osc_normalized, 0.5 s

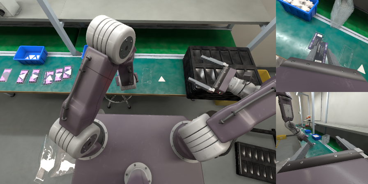R 376 -264 228, 54 84 -7, 82 -50 27, 110. L 433 80 51, 58 12 -80, 23 -97 3, 41. Camera 2 -1 755, 43 1 -90, 2 -100 0

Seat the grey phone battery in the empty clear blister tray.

[0.000, 0.000, 0.000, 0.000, 0.000, 0.000, -1.00, -0.026, -0.080, -0.003, 0.043, 0.039, -0.431, 0.44]
